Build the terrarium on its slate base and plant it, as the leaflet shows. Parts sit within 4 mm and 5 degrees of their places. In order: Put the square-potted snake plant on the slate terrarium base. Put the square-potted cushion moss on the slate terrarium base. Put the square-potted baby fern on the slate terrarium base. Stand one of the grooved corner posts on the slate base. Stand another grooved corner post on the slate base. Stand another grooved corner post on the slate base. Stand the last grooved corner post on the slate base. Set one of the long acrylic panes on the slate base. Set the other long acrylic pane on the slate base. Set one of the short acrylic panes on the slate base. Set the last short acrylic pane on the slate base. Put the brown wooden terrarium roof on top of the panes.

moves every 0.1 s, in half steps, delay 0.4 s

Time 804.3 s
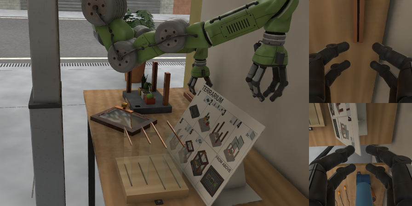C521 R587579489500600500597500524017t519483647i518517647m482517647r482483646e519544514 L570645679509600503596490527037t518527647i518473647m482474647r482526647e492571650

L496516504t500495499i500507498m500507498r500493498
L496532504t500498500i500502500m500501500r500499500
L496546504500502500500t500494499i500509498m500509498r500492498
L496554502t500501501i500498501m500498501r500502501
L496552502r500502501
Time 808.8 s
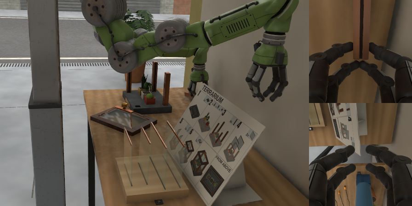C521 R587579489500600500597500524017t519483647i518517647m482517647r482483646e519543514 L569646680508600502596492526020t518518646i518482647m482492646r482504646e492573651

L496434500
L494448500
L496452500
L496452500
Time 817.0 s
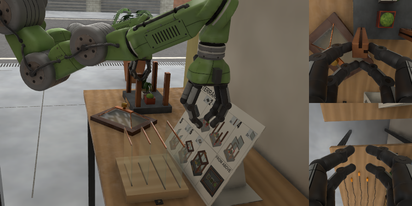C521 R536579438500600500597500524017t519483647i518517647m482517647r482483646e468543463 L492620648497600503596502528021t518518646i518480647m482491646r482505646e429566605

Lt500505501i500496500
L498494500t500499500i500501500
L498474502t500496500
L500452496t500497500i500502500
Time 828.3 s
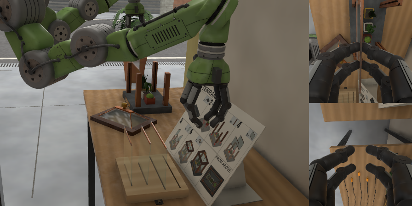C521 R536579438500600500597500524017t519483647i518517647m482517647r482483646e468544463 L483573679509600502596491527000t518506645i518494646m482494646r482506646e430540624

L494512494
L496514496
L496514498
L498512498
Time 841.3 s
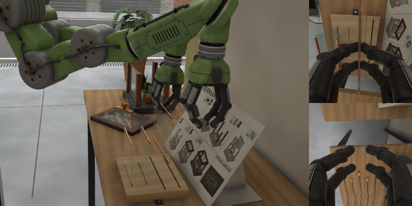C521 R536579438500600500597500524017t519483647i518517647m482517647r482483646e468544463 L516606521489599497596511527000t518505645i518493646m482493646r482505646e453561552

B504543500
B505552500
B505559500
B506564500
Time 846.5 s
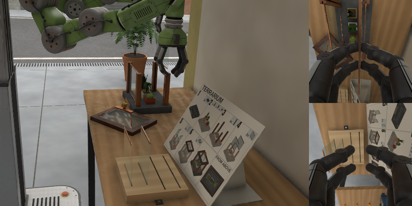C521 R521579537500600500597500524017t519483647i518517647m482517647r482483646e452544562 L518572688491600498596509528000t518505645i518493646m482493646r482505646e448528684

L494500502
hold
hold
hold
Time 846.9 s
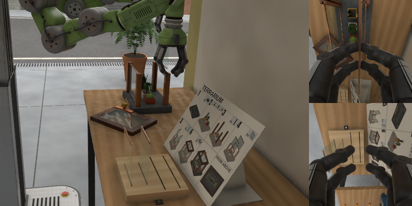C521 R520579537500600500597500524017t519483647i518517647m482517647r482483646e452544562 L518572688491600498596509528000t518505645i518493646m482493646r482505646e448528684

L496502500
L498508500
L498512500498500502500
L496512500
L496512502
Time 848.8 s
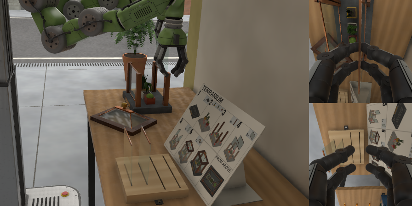C521 R520579537500600500597500524017t519483647i518517647m482517647r482483646e452544562 L518583688490599497596510528000t518505645i518493646m482493646r482505646e448539684

L496572500502500498500
L494564500
L494552500
L496538502
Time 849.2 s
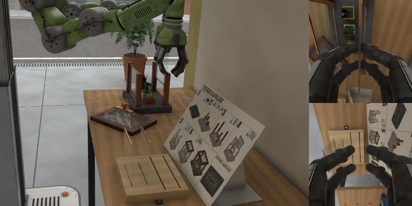C521 R521579537500600500597500524017t519483647i518517647m482517647r482483646e452544562 L518600688490599497596511528000t518505645i518493646m482493646r482505646e447551684

L496528502
L496524502t500474483i500542465r500460470
L496522502
L496512502
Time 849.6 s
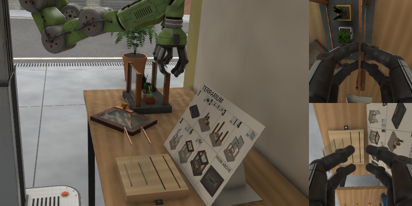C521 R521579537500600500597500524017t519483647i518517647m482517647r482483646e452544562 L518613688490599498596510528000t518505645i518493646m482493646r482505646e447559684

L496502502
hold
hold
Lt500486493i500524486m500524487r500477488
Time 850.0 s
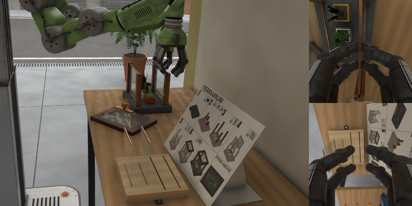C521 R521579537500600500597500524017t519483647i518517647m482517647r482483646e452544562 L518618688490600498596510528000t518505645i518493646m482493645r482505646e446561684

Lt500499500i500501500m500501500r500499500
Lt500501500i500499500m500499500r500501500
Lt500501500i500499500m500499500
Lt500502499i500499499m500499499r500501499
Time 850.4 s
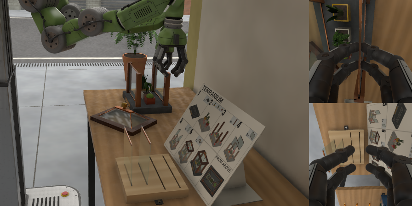C521 R520579537500600500597500524017t519483647i518517647m482517647r482483646e452544562 L518618688491600498596509528000t518505645i518493646m482493646r482506646e446561684

Lt500502499i500498499m500498499r500502499
Lt500508500i500493500m500493500r500509500
Lt500508501i500492500m500492500r500511500
Lt500506501i500495501m500494501r500507501
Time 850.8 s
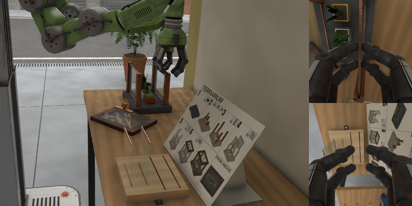C521 R520579537500600500597500524017t519483647i518517647m482517647r482483646e452544562 L518618688491600498596510528002t518508646i518490646m482491646r482508646e446561684

Lm500498501
R490504496 L496486500
R482514482500500496500 L496464502
R470530464502500494500e476530486 L486446512e506486502
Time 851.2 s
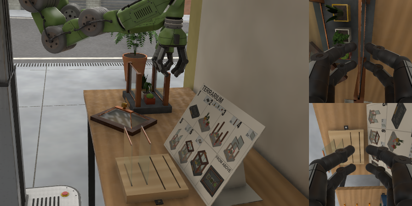C521 R521579537500600500597500524017t519483647i518517647m482517647r482483646e452544562 L518618688491600498596510528016t518516646i518484646m482484646r482517646e446561684

R459542447502500492500 L464440532
R453550439502500490500 L441454551500500498500
R449554435502498490500 L427472569500500498500
R447556435502498490500 L419488577
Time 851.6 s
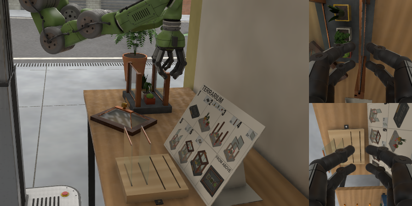C521 R518582533502600500597497524017t519483647i518517647m482517647r482483646e449548561 L517612689491600498596510528017t518516646i518484646m482484647r482517647e446559684

R449558433502500490500 L417496581500500500500
R455560439502500490500 L419500579500500500500
R463564447502500490500 L419500579500500500500
R472562464 L419498579502500500500
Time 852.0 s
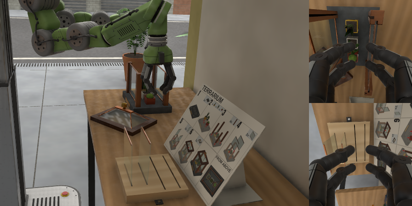C521 R508594520509600503596490525017t519483647i518517647m482517647r482483646e441559556 L504605701493600498596507528017t518516646i518484646m482484647r482517647e435563690

R484552482 L417498579502500500500
R494532498 L417500579500500500500
R498514502 L419500581500500500500
Re492476508 L419500581e444474515
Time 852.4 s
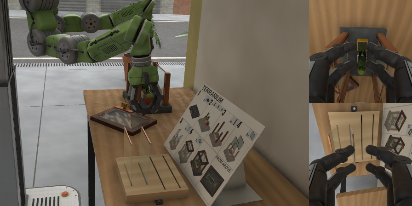C521 R501607509515599505596484525017t519483647i518517647m482517647r482483646e435570552 L488605717495600498596505528017t518516646i518484646m482484647r482517647e421565695

Re492472508 L419498579502500498500e450482515
R496496502e494480506 L417498577e456504515
Re496490504 L417498577502500498500e464514520
L421498577e468510522
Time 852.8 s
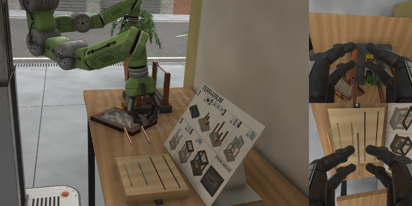C521 R501612508515599504596484525017t519483647i518517647m482517647r482483646e434572552 L472605733497600499596504528017t518516646i518484646m482484647r482517647e409564698

L423498573500500498500e472508522
L435498563e478504518
L449498547e484500512
L468498530e492500508
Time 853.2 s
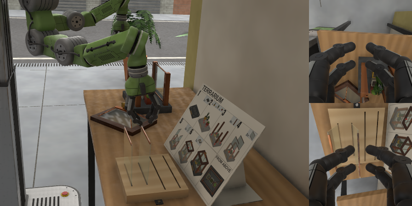C521 R501611508516599504596484525017t519483647i518517647m482517647r482483646e433570553 L455604749499600499596501528017t518516646i518484646m482484647r482517647e400565702

L484500512502500500500
hold
hold
hold
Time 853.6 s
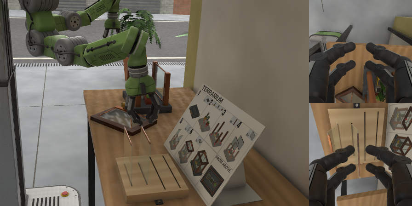C521 R501611508516599504596484525017t519483647i518517647m482517647r482483646e433570553 L445604759500600499596500528017t518516646i518484646m482484647r482517647e396566705

hold
hold
R498498502 L500500500
hold
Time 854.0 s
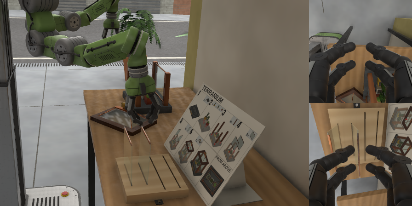C521 R501611508516599504596484525017t519483647i518517647m482517647r482483646e433570553 L444604759500600500596500528017t518516646i518484646m482484647r482517647e396566705

R498498502 L500498500
hold
hold
R498518500500500498500
R500538500
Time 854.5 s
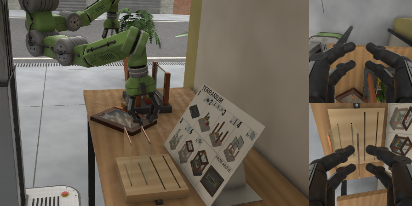C521 R501611508516599504596484525017t519483647i518517647m482517647r482483646e433570553 L445604759500600500596500528017t518516646i518484646m482484647r482517647e396566705

R498548502
R500544502
R498538502
R498528500
hold
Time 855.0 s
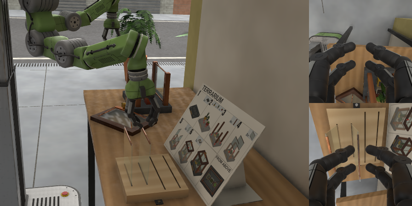C521 R501616508516599504595483525017t519483647i518517647m482517647r482483646e433573553 L445604759500600500596500528017t518516646i518484646m482484647r482517647e396566705

R498504500
hold
hold
Rt500504500i500497500m500497500r500502500
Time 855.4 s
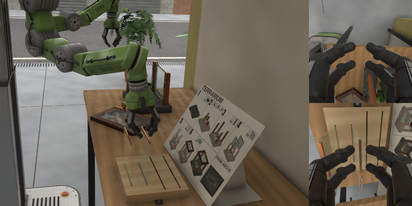C521 R501624508516599504595483525017t519483647i518517647m482517647r482483646e432577554 L445604759500600500596500528017t518516646i518484646m482484647r482517647e396566705

Rt500506500i500495500m500495500r500504500
Rm500495500r500505500
Rt500506500i500495500m500495500r500505500
Rt500506500i500495500m500495500r500505500
Rt500506500i500495500m500495500r500505500
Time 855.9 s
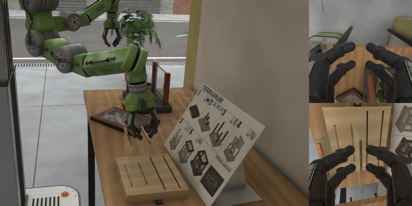C521 R501624508516599504595483525015t519485647i518516647m482516647r482484646e432577554 L445604759500600500596500528017t518516646i518484646m482484647r482517647e396566705

R496494500i500495500m500495500r500505500
R496474500t500501499i500499500m500499500r500505500
R500452506500498500500t500504499i500497499m500497499r500501500
R506438532500494500500t500516492i500480490m500480490r500517491
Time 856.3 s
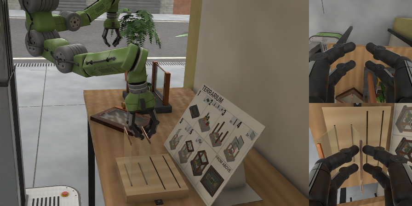C521 R501624508516599504595483525002t519492647i518510647m482510647r482489647e432577554 L445604759500600500596500528017t518516646i518484646m482484647r482517647e396566705

R513438562500492500500t500527484i500465477m500464477r500532478e504472526
R519450588498488502500t500532477i500456465m500457466r500541467
R523464604498486502500
R523478610498484502500m500459468r500540469
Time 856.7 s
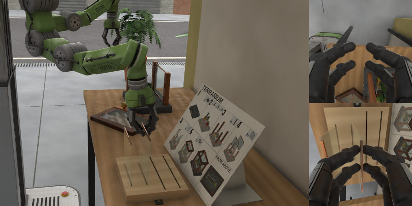C521 R501618509516599504595483526000t519493648i518510647m482509647r482492647e433573554 L445604759500600500596500528017t518516646i518484646m482484647r482517647e396566705

R525478610500484500500t500530479
R523478610500482502500
R519476608500482502500
R517474610500482502500
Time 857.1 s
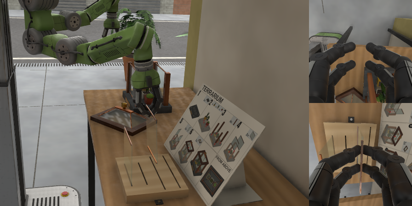C521 R506609528515599504593484534000t519496646i518508646m482506646r482494645e432571563 L445604759500600500596500528017t518516646i518484646m482484647r482517647e396566705

R515472610500482500500
R511468610498482500500
R509466608498482502500
R507464608500480502500
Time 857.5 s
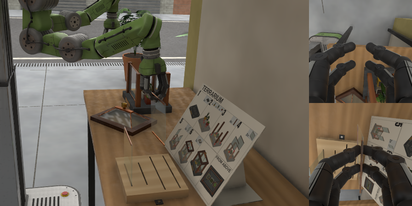C521 R510604551514599504588486545000t519496646i518508646m482506646r482494645e433570572 L445604759500600500596500528017t518516646i518484646m482484647r482517647e396566705

R505462606500480502500
R503460606500480502500
R501458606500480500500
R499456604500480500500
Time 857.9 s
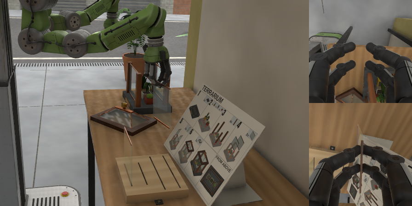C521 R513598574512599504581487557000t519496646i518508646m482506646r482494645e435566580 L445604759500600500596500528017t518516646i518484646m482484647r482517647e396566705

R497458604500478502500
R495458604500478502500
R491460606500476500500
R489460606500476500500
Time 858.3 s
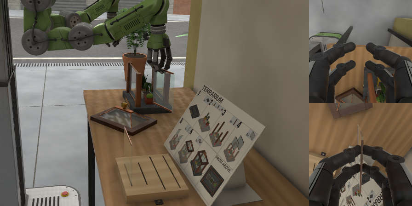C521 R513590596511599505572489568000t519496646i518508646m482506646r482494645e437560587 L445604759500600500596500528017t518516646i518484646m482484647r482517647e396566705

R485462606500474502500
R483464606500474502500
R481468606500472500500
R477470604500470500500
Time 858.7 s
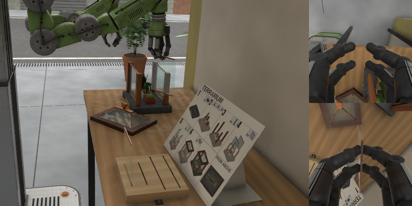C521 R512582618509599506560490579000t519496646i518508646m482506646r482494645e440552597 L445604759500600500596500528017t518516646i518484646m482484647r482517647e396566705

R473472606502468500500
R471474606502468502500
R469476604502468502500
R465478604502466500500
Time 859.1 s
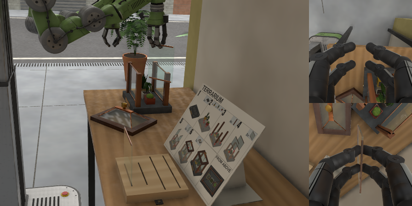C521 R509575641506600506544492589000t519496646i518508646m482506646r482494645e442545607 L445604759500600500596500528017t518516646i518484646m482484647r482517647e396566705

R463482604502466500500
R461484601502464500500
R459484601502464500500
R459488603504464500500
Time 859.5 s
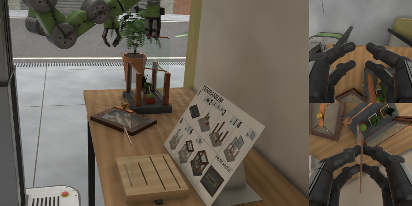C521 R503570663503600507522493597000t519496646i518508646m482506646r482494645e444539619 L445604759500600500596500528017t518516646i518484646m482484647r482517647e396566705

R461490603504464500500
R463498600504466500500
R465506588504468500500
R475522558504478500500
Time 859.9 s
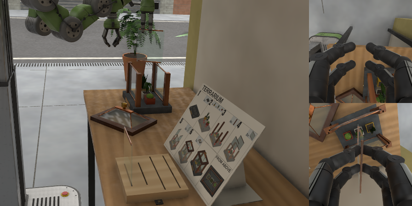C521 R494567685501600507497493600000t519496646i518508646m482506646r482494645e444535632 L445604759500600500596500528017t518516646i518484646m482484647r482517647e396566704

R488532526
R498526502
Rt499529480i500456465
R500498494 L498498496
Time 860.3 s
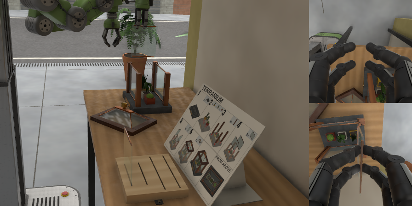C521 R487568705497600508474492596000t519496646i518508646m482506646r482494645e443533644 L445604760500600500596500528017t518516646i518484646m482484647r482517647e396566704

hold
hold
hold
hold
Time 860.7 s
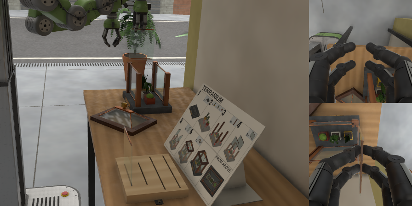C521 R486572707498600509472491596000t518496646i518508646m482506646r482494645e443536644 L445604759500600500596500528017t518516646i518484646m482484647r482517647e396566704

R498498492
hold
hold
R496498496
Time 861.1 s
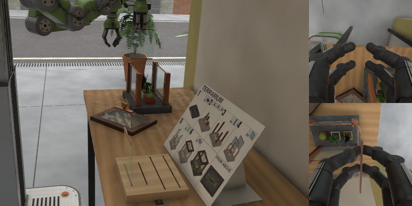C521 R486572708498600509472491596000t518496646i518508646m482506646r482494645e443536644 L444604759500600500596500528017t518516646i518484646m482484647r482517647e396566704

hold
R498500496498496498500
R504502496496490496500
R506502496496488496500
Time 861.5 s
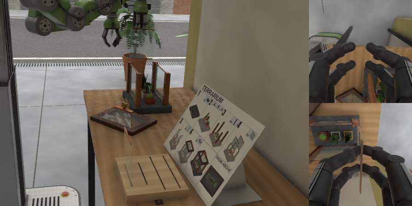C521 R486572707498600509472491596000t518496646i518508646m482506646r482494645e443536644 L445604759500600500596500528017t518516646i518484646m482484647r482517647e396566704

hold
hold
hold
Re500476498
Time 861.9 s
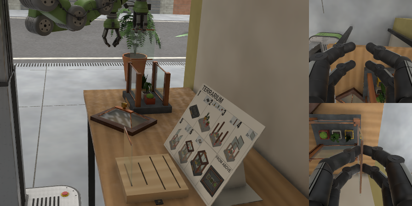C521 R487573707499600507467493594000t518496646i518508646m482506646r482494645e443535644 L444604759500600500596500528017t518516646i518484646m482484647r482517647e396566704

hold
hold
R498504496
R498510494
R498512494
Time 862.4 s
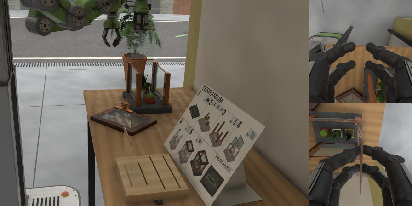C521 R487573707499600506466494594000t518496646i518508646m482506646r482494645e443535644 L445604759500600500596500528017t518516646i518484646m482484647r482517647e396566704

R498508496
R498510496
R498512496
hold
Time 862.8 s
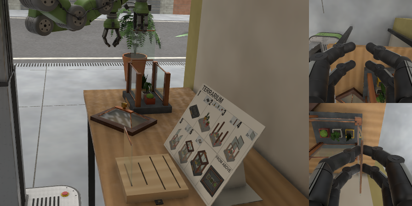C521 R488575707499600506466494594000t518496646i518508646m482506646r482494645e443536644 L445604759500600500596500528017t518516646i518484646m482484647r482517647e396566704

hold
hold
hold
R496520496500502500500
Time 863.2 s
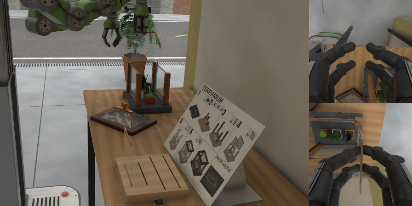C521 R488577707499600506466494594000t518496646i518508646m482506646r482494645e443538644 L445604759500600500596500528017t518516646i518484646m482484647r482517647e396566704

R496546496
R496566496
R498572498
R498576496
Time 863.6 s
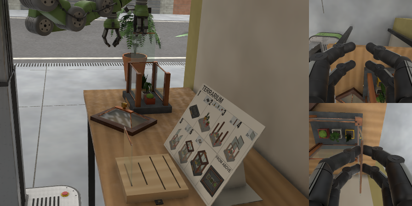C521 R488578707499600507467494594000t518496646i518508646m482506646r482494645e443539644 L444604759500600500596500528017t518516646i518484646m482484647r482517647e396566704

R496576496502500500500
R496576496
R496574496
R498562498
